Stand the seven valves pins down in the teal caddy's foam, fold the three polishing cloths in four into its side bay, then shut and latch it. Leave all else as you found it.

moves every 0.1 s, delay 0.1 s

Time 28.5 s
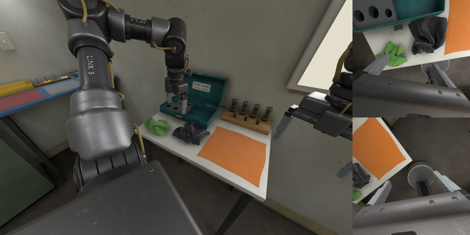C536 R574561299500600500554500416110e563480228 L499580380500600500554500416110e442498355 E558536

hold
E490505
E465517
E432534
E402549
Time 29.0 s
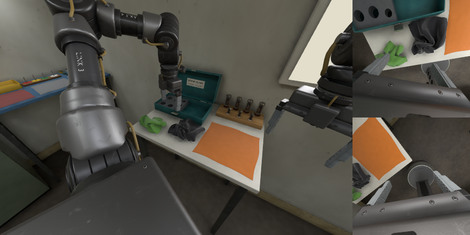C538 R569561304500600500560500420110e563479233 L488580379500600500560500420110e433497351 E553538

E387557
E391555
E414543
E447526
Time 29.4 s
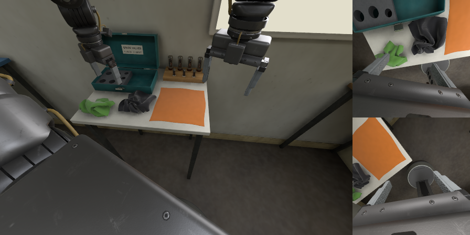C551 R529556329500600500589500455110e555475262 L423575361500600500589500455110e386493312 E527551

hold
hold
hold
hold
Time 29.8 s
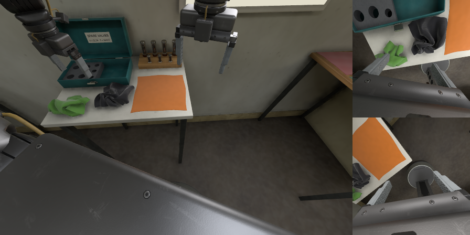C555 R516555333500600500594500467110e550474270 L407574351500600500594500467110e377492297 E520555

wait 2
B502500501
B511500508
B526500519
B541501530
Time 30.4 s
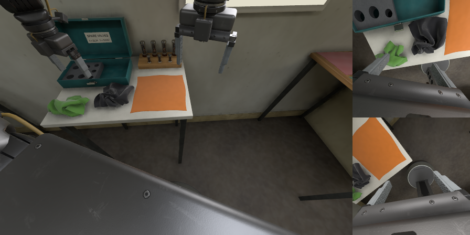C555 R516555333500600500594500467110e550474271 L407574351500600500594500467110e377492298 E520555

L500503504 B552502536
B557502539
R499500501 B554502537
B545501531
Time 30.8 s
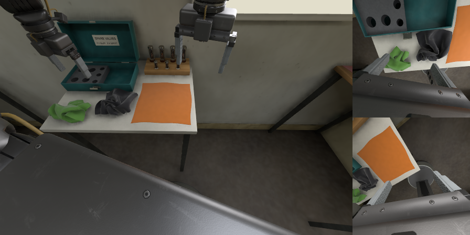C555 R516555333500600500594500467110e550474270 L407574351500600500594500467110e376492297 E520555

B531501522
L500498497 B515500511
R501499496
hold
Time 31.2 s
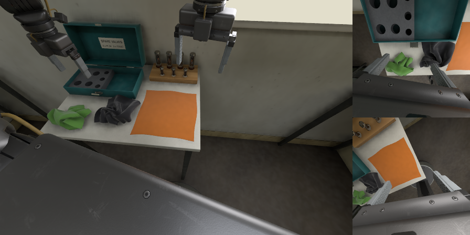C555 R516555333500600499594500467110e550474269 L407574350500600499594500467110e376492296 E520555

L501498498
hold
hold
hold
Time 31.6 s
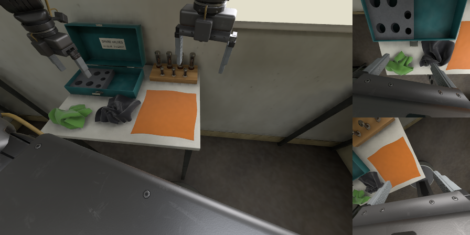C555 R516555333500600500594500467110e550474270 L407574351500600500594500467110e377492297 E520555

hold
hold
hold
R500498501
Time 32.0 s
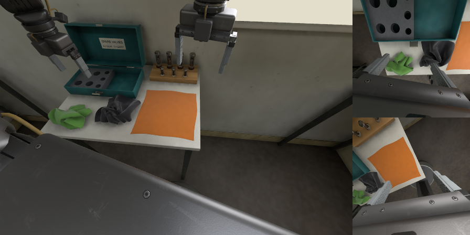C555 R516555333500600500594500467110e550474270 L407574351500600500594500467110e377492297 E520555

R500496500e500496500 L500501500e499499502
R500494499e500493500 Le498497502
R500493499e500491501 Le497496503
R501492500e500491501 Le497496503
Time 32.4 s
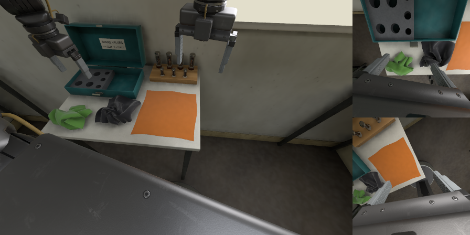C555 R516555333500600500594500467110e550474270 L407575351500600500594500467110e377492298 E520555

R501489500e500490500 Le497496504
R500487500e500488500 Le497495504
R500486500e500486500 Le497494505
R500485500e500484500 Le496493505
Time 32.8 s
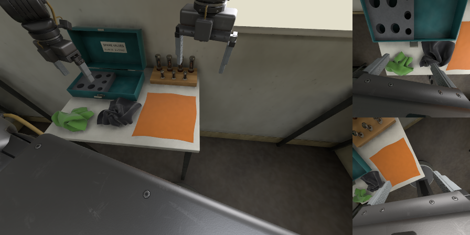C555 R516555333500600500594500467110e550474270 L407579351500600500594500467110e375495299 E520555

R500484500e500483500 Le496492506
R500482500e500482500 Le496491506
R500480499e500480500 Le496491507
R500479499e501479500 Le496491508
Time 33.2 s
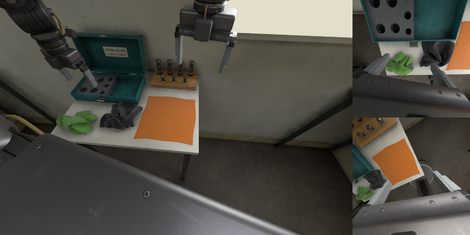C555 R516555333500600500594500467110e550474270 L407586351500600500594500467110e374498301 E520555

R500478500e500478500 Le496490508
R501478500e500478501 Le497489508
R501477500e500477500 Le497490508
R500476500e500477500 Le497490508
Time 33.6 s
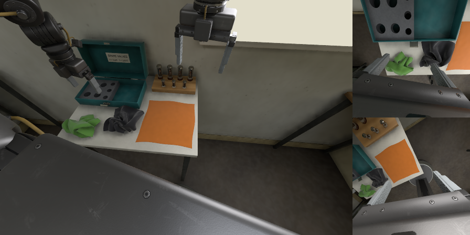C555 R516555333500600500594500467110e550474270 L407594351500600500594500467110e373502304 E520555

R500475500e500476499 Le498489509
R500474499e500476499 L500500500e498489509
R501474499e500476499 Le499489509
R500474500e500476499 Le499489508
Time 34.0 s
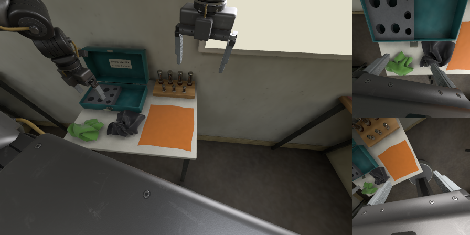C555 R516554333500600500594500467110e550473270 L407603351500600500594500467110e372507308 E520555

R500474500e499476499 Le499489508
R500475500e499476499 Le499489509
R500476500e500476500 Le500489509
R500476500e500476500 Le500489509
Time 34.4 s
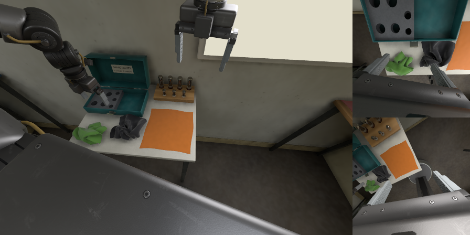C555 R516553333500600500594500467110e550473269 L407613351500600500594500467110e372512311 E520555

R501477500e501477500 Le501489509
R501477500e501477500 Le501489509
R501478499e500477500 Le501489509
R500477499e500477500 Le502489509
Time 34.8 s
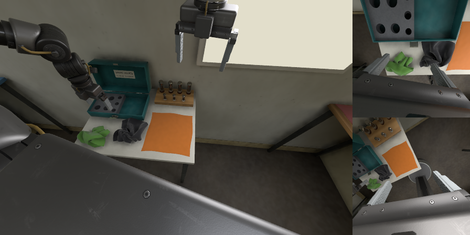C555 R516553333500600500594500467110e550473269 L407622351500600500594500467110e372517315 E520555

R500477499e500477500 Le502489509
R500478500e500478501 Le502489509
R500479500e500478501 Le503489509
R500481500e500479502 Le503489509
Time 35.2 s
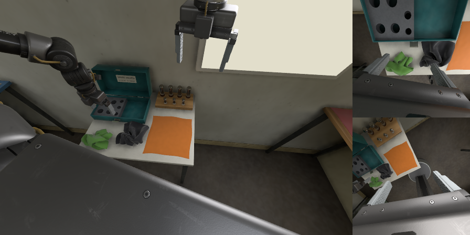C555 R516554333500600500594500467110e550473269 L407631351500600500594500467110e373522318 E520555

R500482500e501479502 Le503490509
R501484500e500481501 Le503491507
R501485500e500484500 Le503492506
R500486499e500487500 Le502494505
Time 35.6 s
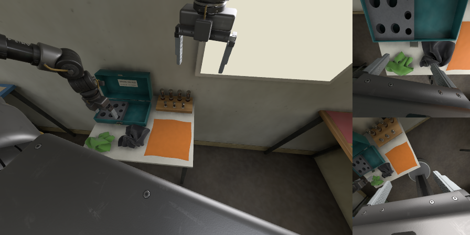C555 R516555333500600500594500467110e550474270 L407640351500600500594500467110e374526322 E520555

R500487499e500488500 L501498500e502494504
R500489500e500489500 Le502495503
R501491500e500491500
R500493500e500493500
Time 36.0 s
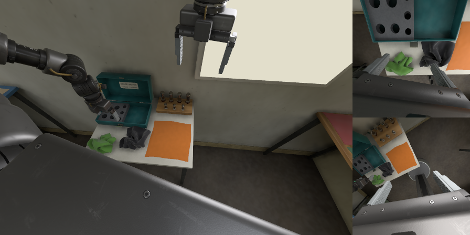C555 R516555333500600500594500467110e550474270 L407644351500600500594500467110e375529324 E520555

R500494500e500495500 L500499500
R500496500
hold
hold
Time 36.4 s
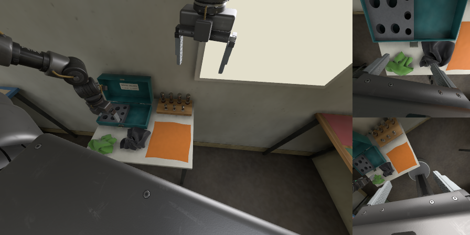C555 R516555333500600500594500467110e550474270 L407646351500600500594500467110e376530325 E520555

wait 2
L500499501501500499500
L499499503503500498500
L498498504504501497500
L497498506506501496500
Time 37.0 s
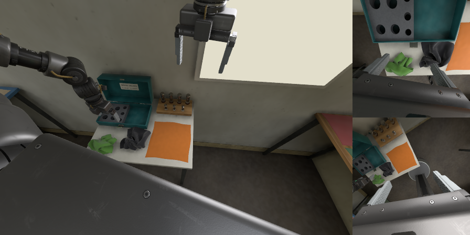C555 R516555333500600500594500467110e550474270 L407646351501600502594499467110e374530323 E520555

L497497508508501496500
L497498511510501495500
L497497513511501494500
L497498515513501494500e473524469
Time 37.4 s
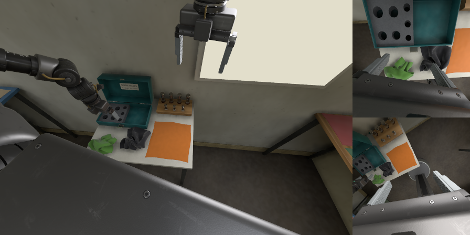C555 R516555333500600500594500467110e550474270 L406645355507599511594498465110e368533317 E520555

L498498517515501495500
L499499518516500495500
L501499518517500495500
L504499519518500495500
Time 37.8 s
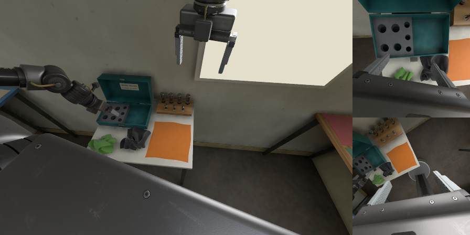C555 R516555333500600500594500467110e550474270 L405645361514594529593497463110e358543305 E520555

L508499520518499495500e486554464
L512500520518498495500e494558468
L517500521517498496500e500563471
L522500521517497496500e508568474
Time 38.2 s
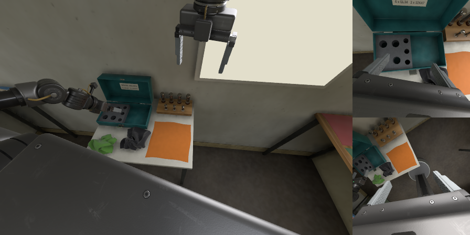C555 R516555333500600500594500467110e550474270 L407645369520584551593500464110e353563291 E520555

L527499522516497497500e516570479
L532499521515497497500e524570484
L538496522514497497500e533570490
L543494521512496497500e541568495
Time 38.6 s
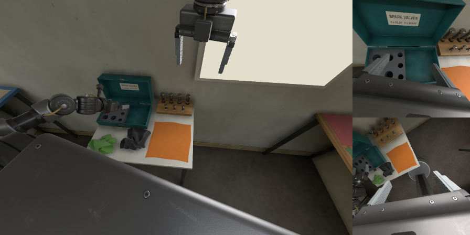C555 R516555333500600500594500467110e550474270 L417645377521570568595503468110e358590283 E520555

L547492520511496497500e548564500
L551490520509496497500e555559505
L550490519506496498500e560554509
L544492517502493499500e564546512
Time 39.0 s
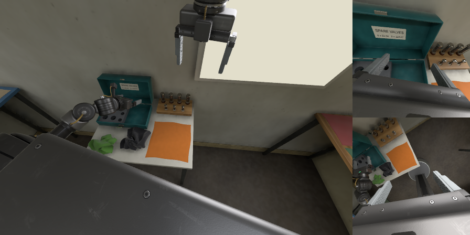C555 R516555333500600500594500467110e550474270 L434642385520558579596504473110e376615283 E520555

L535500512497490501500e565540511
L529507506492488502500e565533511
L527512499488488502500e563526510
L529514493485489502500e561519510
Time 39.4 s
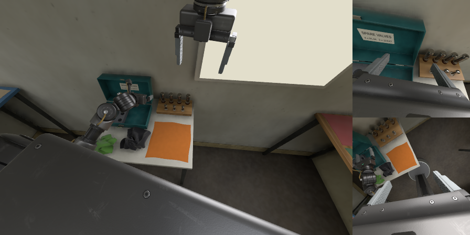C555 R516555333500600500594500467110e550474270 L449642391510560579599504485110e401631288 E520555

L533513487483492501500
L535510484483495501500
L535507483484498500500
L534504482485500500500e545503508
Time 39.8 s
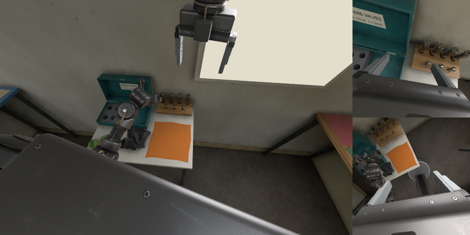C555 R516555333500600500594500467110e550474270 L462647387501576565600503495110e424638292 E520555

L533502482486501499500e540501506
L529500483488502499500e532498506
L525499485490502499500
L518499489492502500500
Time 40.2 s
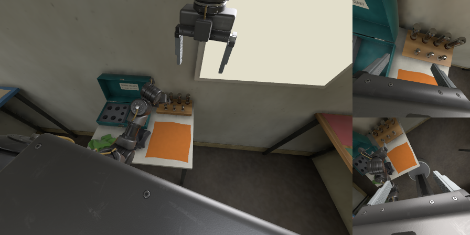C555 R516555333500600500594500467110e550474270 L475648380502587549600501494110e441638294 E520555

L512499492495501500500
L506499496497501500500
hold
hold
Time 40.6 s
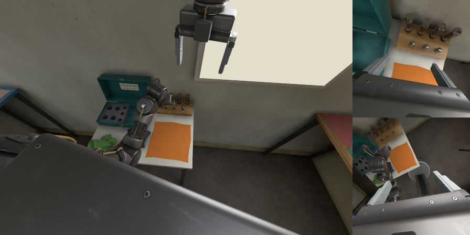C555 R516555333500600500594500467110e550474270 L480647377503591542600500491110e446638295 E520555

L500500500
hold
L500500500500500500497
L500503503
L500507506
L500510509
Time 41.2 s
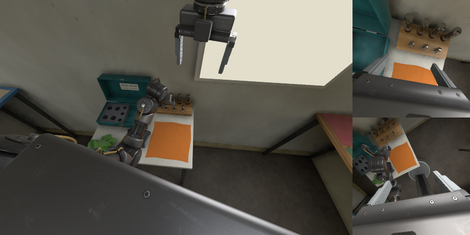C555 R516555333500600500594500467110e550474270 L480648377503591542600500491109e447637295 E520555

L500511510500500500497
L500513511
L500514513500500500497
L500515513
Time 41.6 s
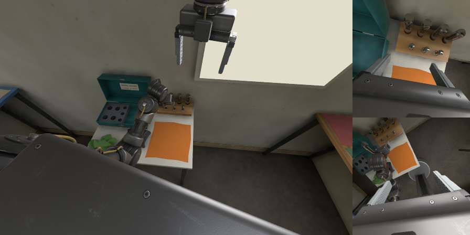C555 R516555333500600500594500467110e550474270 L480652381503591542600500491104e446637297 E520555

L500515514501500499497
L500515513
L500516513500500500497
L501515512
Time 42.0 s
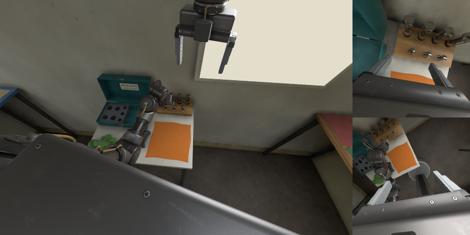C555 R516555333500600500594500467110e550474270 L480658386504591542600500491098e445636298 E520555

L501515511500500500497
L501515509
L500515508501500500497
L500516508
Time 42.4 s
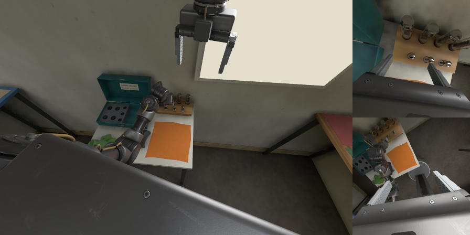C555 R516555333500600500594500467110e550474270 L480664391504591542600500491092e445635301 E520555

L501517508500500500497
L501516508
L501515507500500500497
L501520505
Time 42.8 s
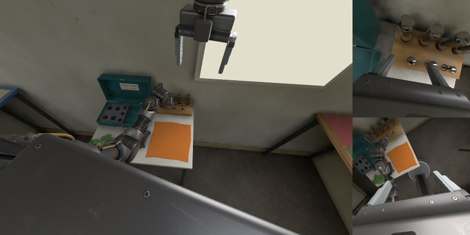C555 R516555333500600500594500467110e550474270 L481669395504590543600499491086e445634303 E520555

L501522505499500502497
L500522504
L500521504497499504497
R502502508 L501521503
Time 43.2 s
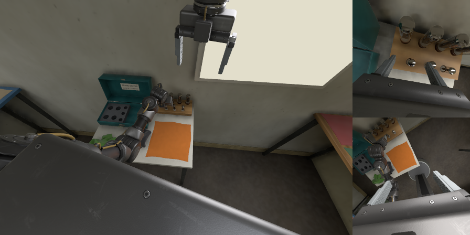C555 R516555333500600501594500467110e551474272 L481670398508589545599496491079e446634305 E520555

L500504505500499504497
hold
L499495496501500501497
R499499496
